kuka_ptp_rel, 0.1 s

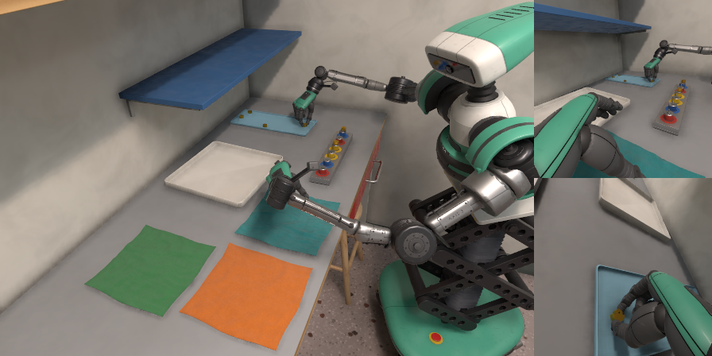R joints 39 67 -6 65 94 -79 -59, 526 -552 19, 0 0 -100, 79 61 0, 6, tips 15 31 124, 16 59 125, 6 44 70, -10 41 61, -21 39 56. L joints 65 17 -23 68 96 -88 -27, 581 34 115, -40 -54 -74, -45 82 -35, 96, tips 15 12 123, 21 -106 124, 4 -106 125, -12 -107 122, -28 -104 102. Torso joints 151. Base. Camera 606 964 760, 5 -83 -56, -100 -3 -5

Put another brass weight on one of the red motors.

R: PTP_REL {A1 0.09, A2 -0.01, A3 -0.04, A4 -0.03, A5 -0.03, A6 -0.04, A7 0.01}
R: GRIP(0.0)
R: SET_ring({ring_x 0.1, ring_y 0.0, ring_z -1.7})
